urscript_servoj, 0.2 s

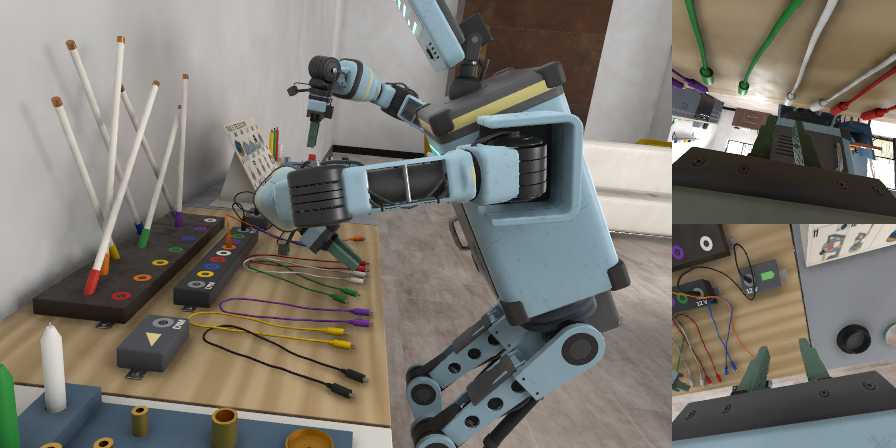R joints 143 64 -95 108 -78 99 -136, 478 -348 250, 10 1 -100, 1 -100 -1, 42. L joints 109 19 -101 92 130 -101 65, 322 81 50, -81 13 -57, -16 -99 0, 25. Torso joints 379. Base. Camera 326 1101 421, 4 -96 -27, -99 -7 9
servoj([2.5042, 1.1208, -1.6496, 1.8810, -1.3639, 1.7281, -2.3777]) # right
rq_move(159) # right
servoj([1.9018, 0.3330, -1.7635, 1.6095, 2.2622, -1.7623, 1.1291]) # left
rq_move(197) # left
set_torso([0.379])
set_base([0.000, 0.000, 0.0000])

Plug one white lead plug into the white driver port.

servoj([1.8588, 0.3217, -1.7809, 1.5769, 2.2167, -1.7386, 1.1053]) # left
set_base([0.000, 0.000, 0.0001])
